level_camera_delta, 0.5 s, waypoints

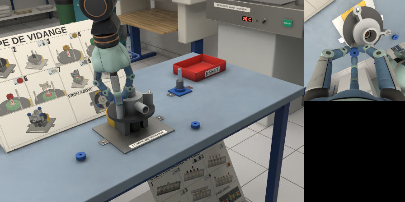R -108 382 810, 6 99 12, 94 -1 -34, 23, tips 0 -19 147, 18 9 148, -16 10 146. Base. Camera 514, -2 44 90, 100 5 0

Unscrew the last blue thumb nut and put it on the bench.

R500495500505583509507t500497500i503503500m497502500 B500500500
